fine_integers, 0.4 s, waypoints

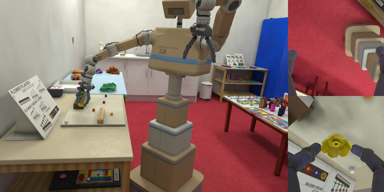R 544 -394 87, 35 6 -94, -19 98 0, 48, tips 0 -32 146, 0 32 147. L 417 380 475, 0 0 -100, 0 -100 0, 126, tips 0 75 146, 0 -74 147. Base. Camera 1336 860 562, -73 -63 -27, -67 74 5
54414,-39402,8662,-2608,27720,441,4772,0,-3229,14637,0,3203,14683,41650,38037,47458,31408,-5,-46,12610,0,7455,14602,0,-7408,14653,0,0,0

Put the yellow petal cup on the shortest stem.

51601,-45768,15719,-6263,27220,1152,4575,0,-3069,14615,0,3087,14673,41637,37987,47480,31426,-2,-33,12610,0,7455,14602,0,-7408,14654,2,3,1
